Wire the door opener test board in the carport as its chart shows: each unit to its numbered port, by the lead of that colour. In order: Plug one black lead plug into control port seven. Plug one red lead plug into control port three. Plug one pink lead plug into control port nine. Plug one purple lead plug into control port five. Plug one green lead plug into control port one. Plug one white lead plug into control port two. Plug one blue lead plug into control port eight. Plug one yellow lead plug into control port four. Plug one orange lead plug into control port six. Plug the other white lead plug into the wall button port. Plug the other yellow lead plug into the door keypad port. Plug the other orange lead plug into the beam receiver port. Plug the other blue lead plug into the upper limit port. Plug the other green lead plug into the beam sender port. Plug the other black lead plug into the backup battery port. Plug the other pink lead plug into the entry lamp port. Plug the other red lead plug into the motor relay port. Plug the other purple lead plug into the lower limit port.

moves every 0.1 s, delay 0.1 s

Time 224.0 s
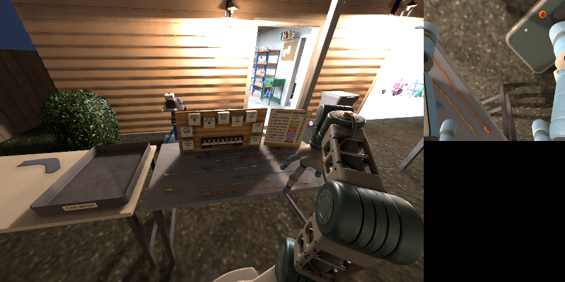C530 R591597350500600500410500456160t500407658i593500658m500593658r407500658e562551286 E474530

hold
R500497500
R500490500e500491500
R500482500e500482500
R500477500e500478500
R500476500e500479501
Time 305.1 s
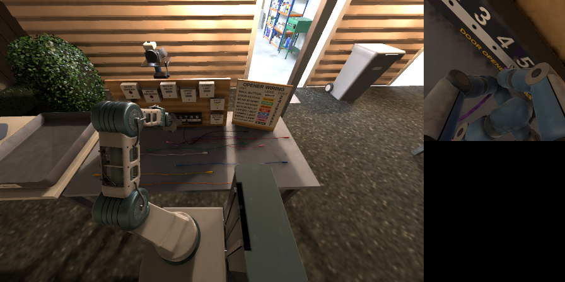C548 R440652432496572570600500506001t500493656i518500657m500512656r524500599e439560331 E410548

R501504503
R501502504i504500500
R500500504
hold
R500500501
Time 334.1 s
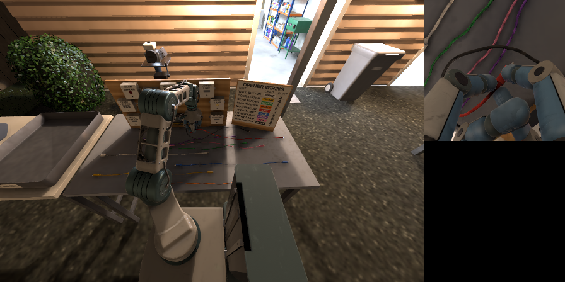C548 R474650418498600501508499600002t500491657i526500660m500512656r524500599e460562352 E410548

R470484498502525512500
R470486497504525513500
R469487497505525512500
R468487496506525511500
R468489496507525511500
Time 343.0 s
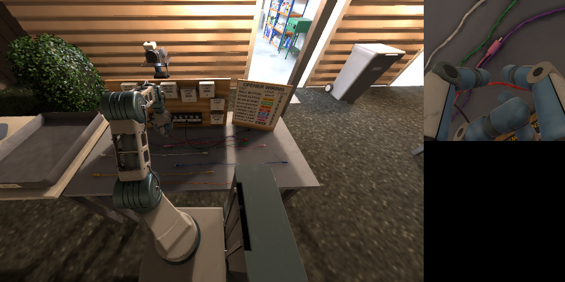C548 R434651409501600500493500600021t500480657i525500661m500520657r524500599e439559342 E410548

R502530498501496497500
R501523499
R501516500
R501509500500500500500
hold
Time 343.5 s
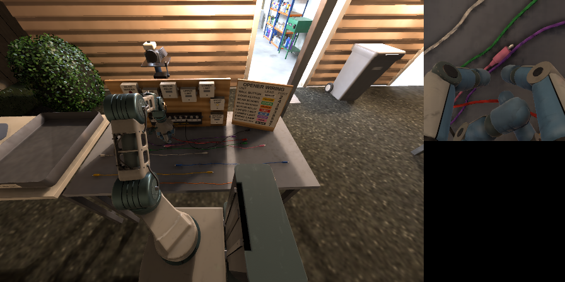C548 R435664408505600501486500599021t500480657i525500661m500520657r524500599e437562346 E410548

hold
hold
hold
Rt500504501i506500500m500495501
Ri506500500
Rt500503500i506500499
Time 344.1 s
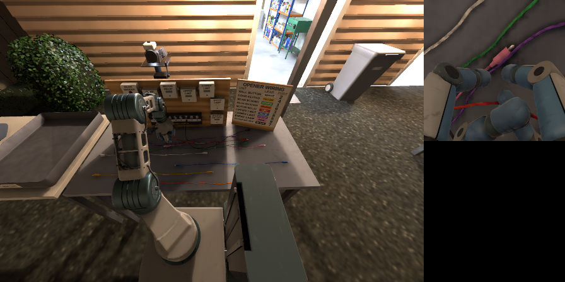C548 R435664409505600501486500599017t500482658i527500661m500518657r524500599e437563346 E410548

Ri506500499
Ri506500499
Ri506500499
Ri506500499
Ri506500498
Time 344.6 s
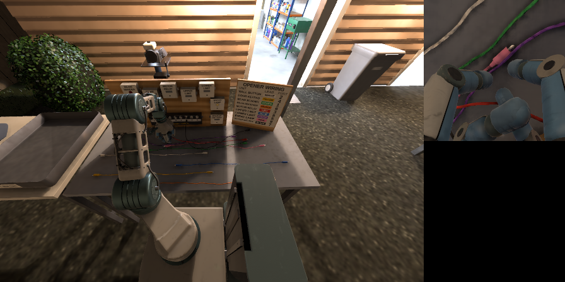C548 R435664409505600501486500599013t500484657i536500659m500516658r524500599e437563346 E410548

Ri506500499
Ri504500499
hold
hold
R499505497
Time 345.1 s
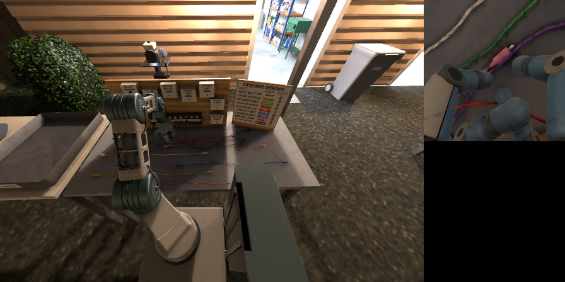C548 R435664409505600501486500599013t500484657i542500658m500516658r524500599e437563346 E410548

R499510494
R498514492500499500500
R498514493
R498511496
R499508498
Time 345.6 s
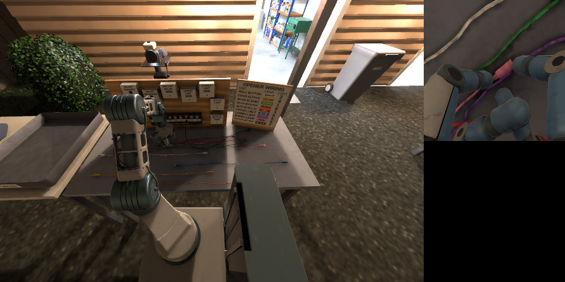C548 R434670406505600501485500599013t500484657i543500658m500516658r524500599e436563346 E410548

R499506499
R499504500
Ri501500500
hold
hold
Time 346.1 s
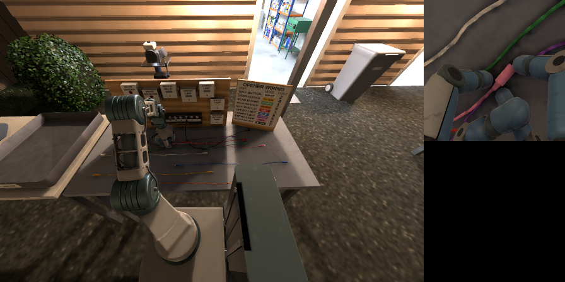C548 R434672405505600501485500599013t500484657i543500658m500516658r524500599e436564347 E410548

hold
Ri499500500
Rt500503500m500497500
Rt500504500m500494497
Rt500505499i498500500m500494497
Rt500506498m500494497
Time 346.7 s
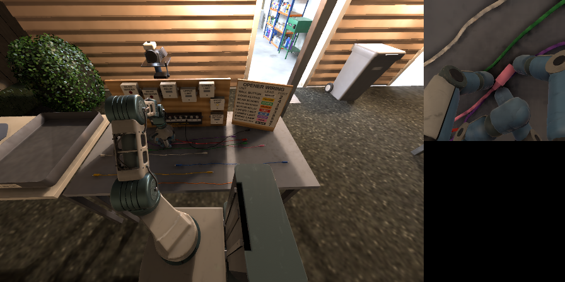C548 R434672405505600501485500599008t500486657i544500658m500513657r524500599e436564347 E410548

Rt500506498i498500500m500495498
Rt500506498m500494497
hold
hold
hold
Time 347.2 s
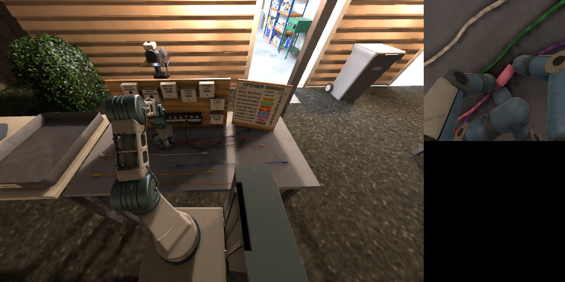C548 R434672405505600501485500599002t500490657i543500658m500511656r524500599e436564347 E410548

hold
R500497500i498500499
R500493500
R500488500
R500484500
R500486500i500500501
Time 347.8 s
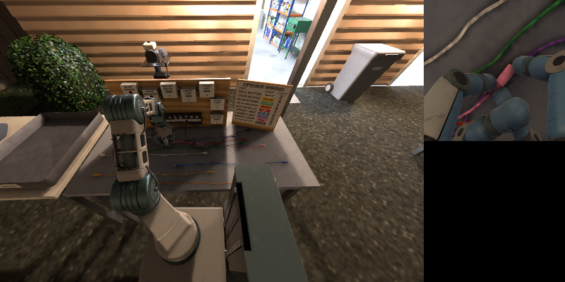C548 R434668405505600501485500599002t500490657i542500657m500511656r524500599e436563346 E410548

R500490500i501500501
R500495500
hold
hold
Ri490500500
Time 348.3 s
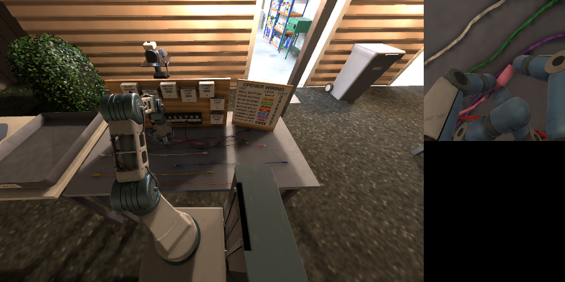C548 R434665405505600501485500599002t500490657i543500658m500511656r524500599e436561344 E410548

hold
Ri490500500
Ri490500499
Ri489500498
Ri490500497
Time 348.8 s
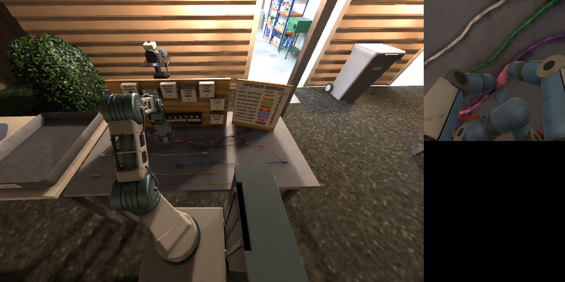C548 R434665405505600501485500599002t500490657i531500658m500511656r524500599e436562344 E410548

Ri494500498
hold
hold
Ri494500501
hold
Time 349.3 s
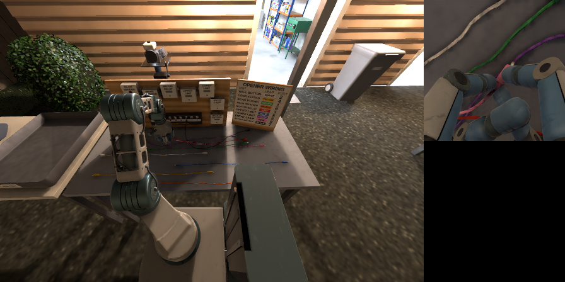C548 R434665405505600501485500599002t500490657i525500656m500511656r524500599e436562344 E410548

Ri494500501
Ri494500501
Ri493500499
hold
hold
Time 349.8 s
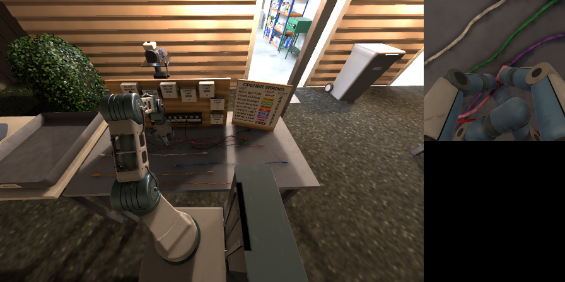C548 R434665405505600501485500599002t500490657i521500659m500511656r524500599e436562344 E410548

hold
hold
R500499500
R500496500500503501500
R500491500500506503500
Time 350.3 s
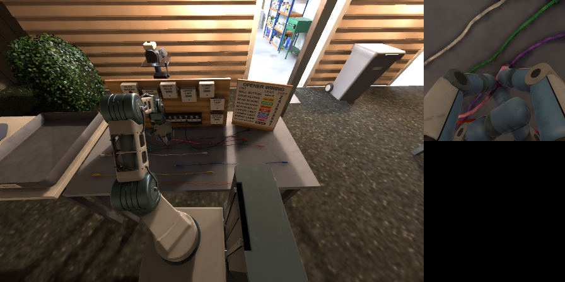C548 R434665405505600501486500599002t500490657i519500659m500511656r524500599e436562344 E410548

R500482500500510507500
R502475500499515510500
R507472500500520513500
R512473501501523515500
R519476502503523516500
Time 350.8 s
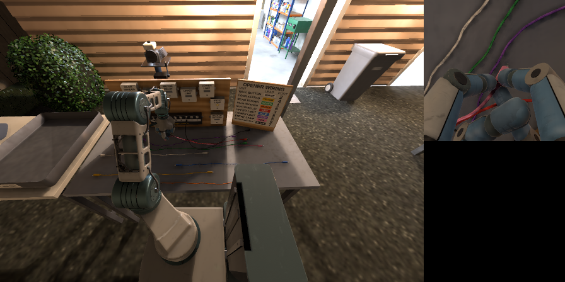C548 R435653406489599502513499599002t500490657i519500659m500511656r524500599e443558340 E410548

R524480503504523515500
R527484503505524515500
R528485503506524515500
R528486502507523514500
R528488502509523513500
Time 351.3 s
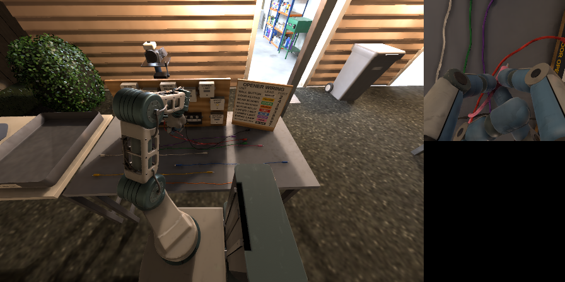C548 R448643408467592522554500584002t500490657i519500659m500511656r524500599e455553333 E410548

R527491502510524512500
R527494502511524511500
R527497503512523509500
R526500503512523508500
R525502502513523507500
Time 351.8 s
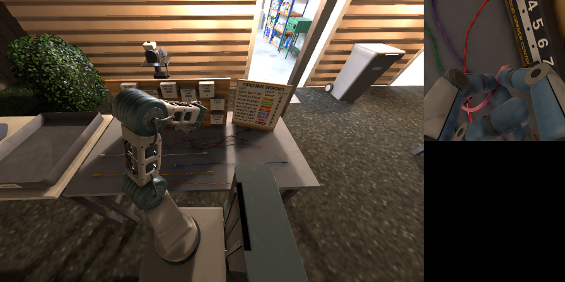C548 R463639410467577554585500553002t500490657i519500659m500511656r524500599e460550324 E410548

R525504503514523506500
R523507507514523504500
R521510512513521503500
R515513517509516501500
R509515521506510500500
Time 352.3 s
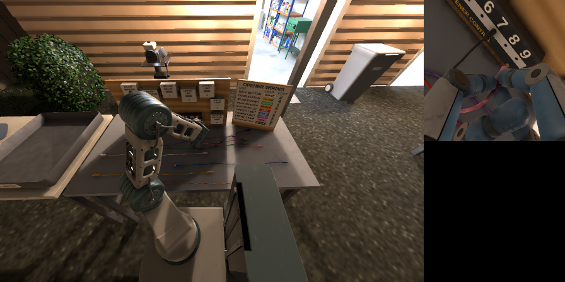C548 R476642415488558580599501514002t500490657i519500659m500511656r524500599e463551323 E410548

R502515523504505500500
R499515522502503500500
R499512518
R498509514
R498505507
